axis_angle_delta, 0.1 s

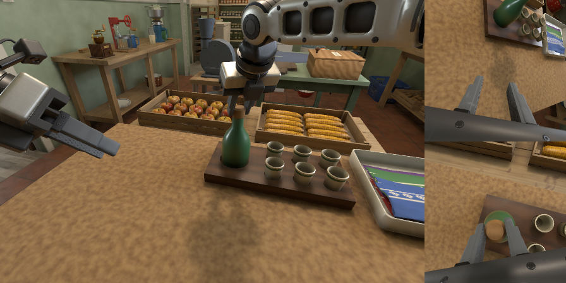R 584 80 961, 39 20 -90, 46 -89 0, 30. L 327 249 987, 43 -52 -74, -27 -85 45, 38. Base. Head 15 33. Camera 124 23 1164, 81 22 -54, 26 -97 0

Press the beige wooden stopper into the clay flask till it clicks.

right position: -0.1 0.0 -1.9; rotation: -0.50 0.86 0.08 1.8; gripper: 0.0
left position: 0.2 0.0 -0.1; rotation: -0.13 0.99 -0.08 0.1
base: 0.0 0.0 0.0
